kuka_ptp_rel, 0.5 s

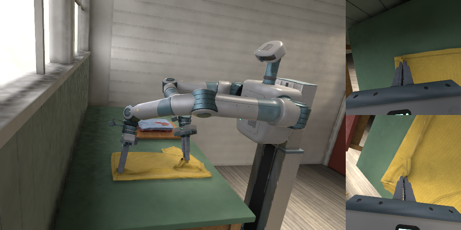R joints 86 33 -102 126 -104 51 -107, 458 17 52, 0 50 -86, 38 -80 -47, 4. L joints 96 0 -124 53 95 -74 51, 792 83 33, 18 30 -94, 0 -95 -31, 3. Torso joints 654. Base. Camera 897 1047 590, -30 -91 -28, -95 27 12

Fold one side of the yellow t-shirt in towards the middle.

R: PTP_REL {A1 -1.85, A2 0.36, A3 -1.25, A4 -0.57, A5 -2.60, A6 -1.06, A7 -3.56}
R: GRIP(1.0)
L: PTP_REL {A1 -0.76, A2 -0.91, A3 -0.36, A4 -0.68, A5 -1.29, A6 -0.42, A7 0.61}
L: GRIP(0.0)
